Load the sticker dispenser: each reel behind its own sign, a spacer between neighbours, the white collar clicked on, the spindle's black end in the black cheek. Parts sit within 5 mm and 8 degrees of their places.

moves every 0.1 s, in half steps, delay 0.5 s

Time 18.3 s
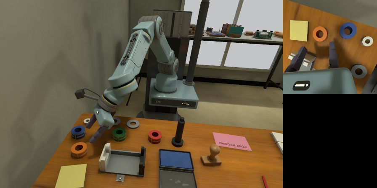C529 R458600360442577473458500591064e512526444

R479524491
R469540487
R464544487
R469540487
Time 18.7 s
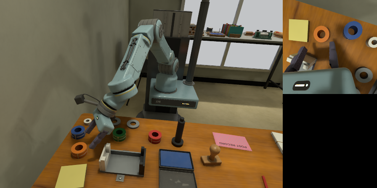C529 R458602358442577473458500591064e511528442

R478526489500500500477
R490514491
R498504494
hold
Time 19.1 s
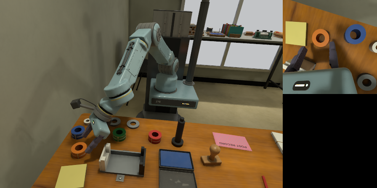C529 R454607357442577473458500591064e509533440

R502500499
hold
hold
R500484500500500500490
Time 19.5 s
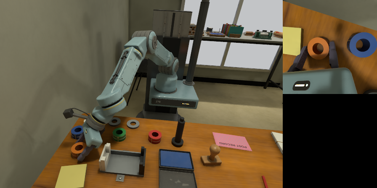C529 R449614354442577473458500591052e505540437

R503466501
R516442502
R534428503
R557426507
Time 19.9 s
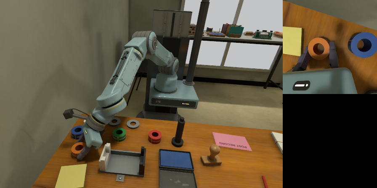C529 R449614354442577473458500591048e505540436

R575438510
R587452512
R591460512
R593466511e547458520
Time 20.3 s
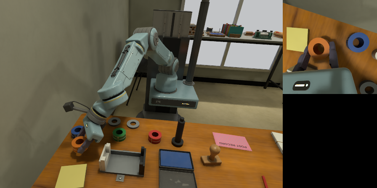C529 R451605354442577473458500591048e507536438

R596470512e545462520
R594474513
R598474512
R598474512
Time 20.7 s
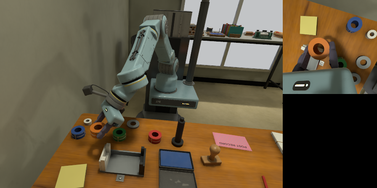C529 R469592356442577473458500591048e517524443

R596476512
R594476513
R584476511
R566482507
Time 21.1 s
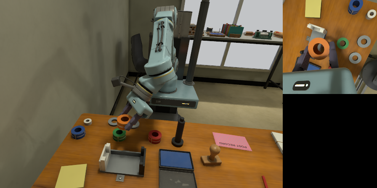C529 R490585359442577473458500591048e527515447

R543488504
R519496503
hold
hold
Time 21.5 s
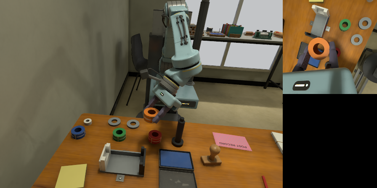C529 R511580362442577473458500591048e538510451

R499500498
R502500499
R515500505
R531502511
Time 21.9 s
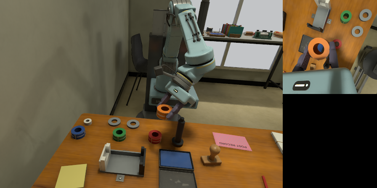C529 R519578363442577473458500591048e543508453

R550504516
R561506518
R561508518
R550516516
R532526510
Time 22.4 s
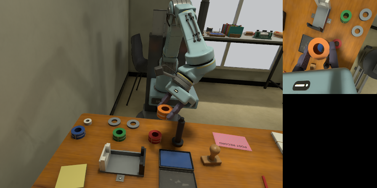C529 R520578364442577473458500591048e543508453

R514532503
R502534499
R501534502
R501540502e494512485
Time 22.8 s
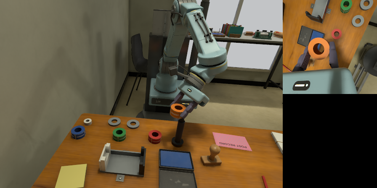C529 R532579368442577473458500591048e549507455

R500550500
R497562499
R502566499
R500568500
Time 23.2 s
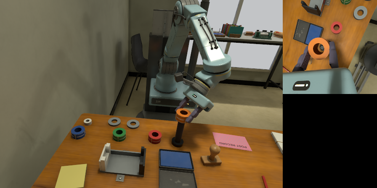C529 R536586369442577474458500591048e551508453

R500558500
R500544500
R500528500498500501516
R500512500
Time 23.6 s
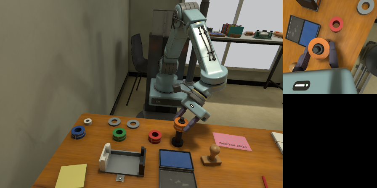C529 R536596369442577473458500591048e550512448

hold
hold
R500500500
hold
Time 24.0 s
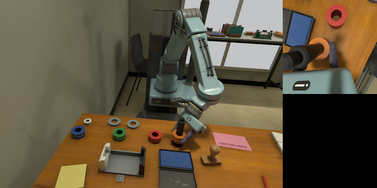C529 R536609369442577474458500591048e551517443

hold
R507486506
R516470513
R529448518
R536430520500500500504
R533416523
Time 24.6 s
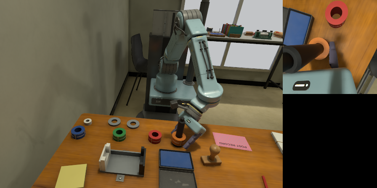C529 R536611369442577473458500591064e551517442

R521416526
R488426533502500499500
R451440538
R424462542
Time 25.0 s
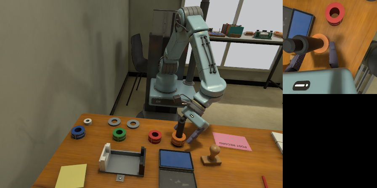C529 R540604371442577473458500591064e553514446

R414486544
R412512543
R414532542
R419550540e467500505
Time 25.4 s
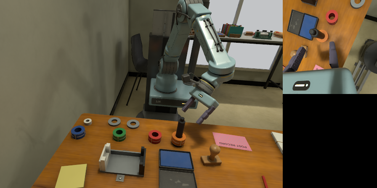C529 R544587377442577473458500591068e553505458

R425560538
R433564532
R442564528
R457550522
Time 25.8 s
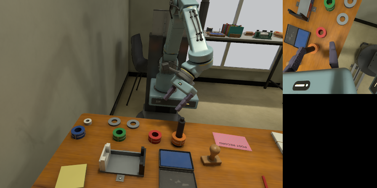C529 R525583387442577473458500591068e547499468

R474532515
R488516507
hold
R500500500
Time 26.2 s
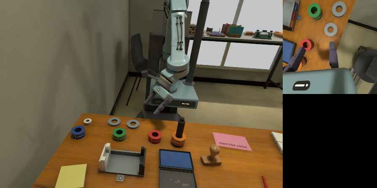C529 R508595395442577473458500591068e541500468

hold
R497502499
R490512496
R481524491
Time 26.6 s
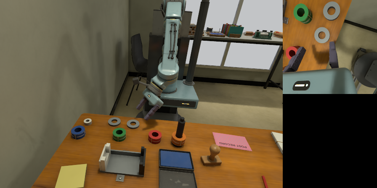C529 R502603398442577473458500591068e538502464

R471538488
R466544486
R471540486
R478528489499500503477
R490514491
R500504494
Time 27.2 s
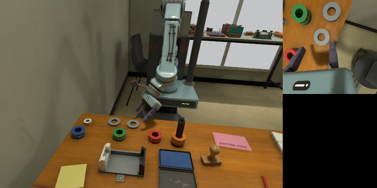C529 R499606397442577473458500591068e537503462

R501500497
hold
hold
R500500500500500500490
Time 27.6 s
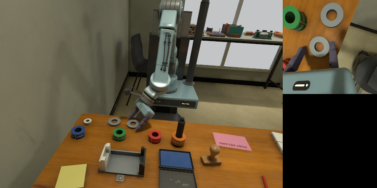C529 R493614394441576473458500591065e533509454

R500498500
R500486500
R504468498
R516448491
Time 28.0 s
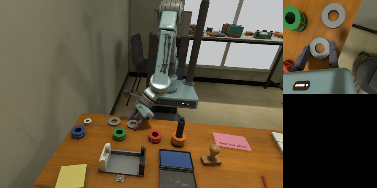C529 R493615394441576473458500591053e533509453

R531432481
R545426473
R554428469
R561430464
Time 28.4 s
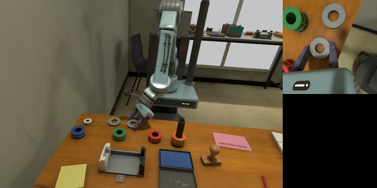C529 R493614394441576473458500591053e533509454

R562432461
R561438464
R554446469
R541458474
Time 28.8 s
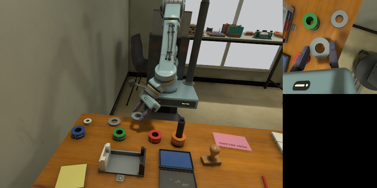C529 R499600390441576473458500591053e537503461

R525472483
R511488491
hold
R500500500
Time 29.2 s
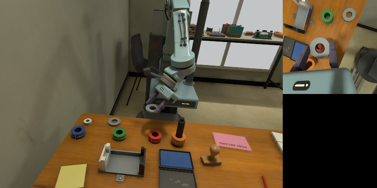C529 R513585382441576473458500591053e542501464

hold
R502500499
R514502492
R530502483
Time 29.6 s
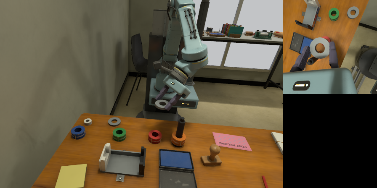C529 R519578378441576473458500591053e545501464

R548504476
R559506469e514518471
R559510469
R549516473
R531524485
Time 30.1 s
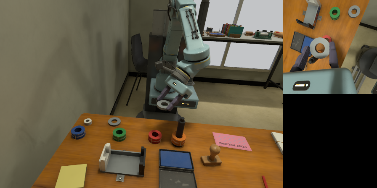C529 R521578377441576473458500591053e545501463

R510532494
R502536499
R500536500
R500544500
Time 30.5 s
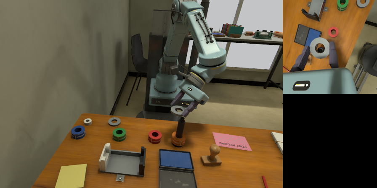C529 R534580371441576473458500591053e549505457

R500554500
R500560500
R501560502
R500546500
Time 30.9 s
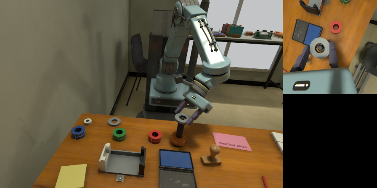C529 R536587369441576473458500591053e551508453

R500528500500500500515
R500514500
hold
hold
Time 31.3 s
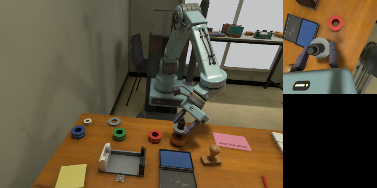C529 R536600370441576473458500591053e551512448

hold
hold
R505484507
R511464511
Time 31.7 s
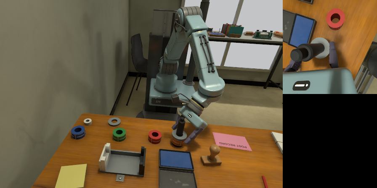C529 R536605369441576473458500591068e552515445

R518436512
R522416511
R525402513
R525398513500498500496
R517402510500492500500
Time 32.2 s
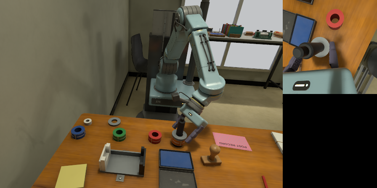C529 R537603370441576473458500591068e552514446

R502410510500486500500
R481432506500478500500
R465454504500470500500
R456480503502464499500
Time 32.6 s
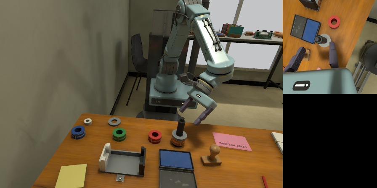C529 R542584373441576473458500591068e553507455

R456498503502462499500
R456518503500464500500
R456536503500464500500
R457554505500462500500
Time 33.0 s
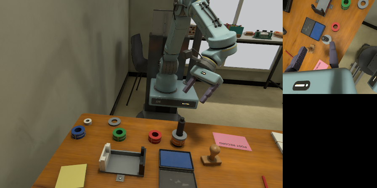C529 R541566375446576465446500584064e552500466

R457568505499462498500
R456582503499464498500
R460586503500466500500
R474564504500476500500
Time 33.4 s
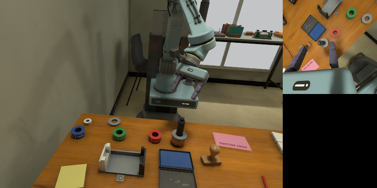C529 R531567376457576451425500566064e546496474

R486534503500488500500
R494522500500492500500
R494520500500494500500
R494520500500494500500
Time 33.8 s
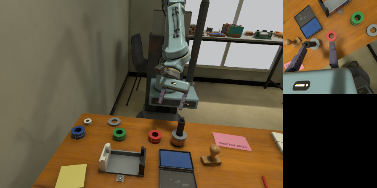C529 R521583376473576441409500542064e539497474

R494520500500494500500
R492522501502494499500e491506489
R493522503502494499500e463508494
R490524502500494500500e445510497
